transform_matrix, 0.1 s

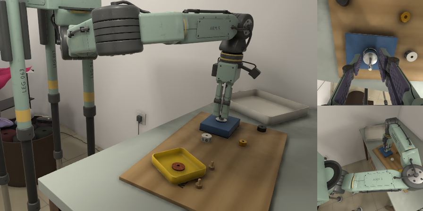R 664 184 71, 0 0 -100, 14 -99 0, 38. Base. Camera 917 -552 348, -52 78 -35, 82 58 7
matrix: 0.990 0.140 0.003 0.664 0.140 -0.990 -0.002 0.184 0.002 0.003 -1.000 0.071; gripper: 0.038
base: 0.000 0.000 0.000

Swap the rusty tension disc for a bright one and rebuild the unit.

matrix: 0.990 0.140 0.003 0.664 0.140 -0.990 -0.002 0.184 0.003 0.003 -1.000 0.076; gripper: 0.034
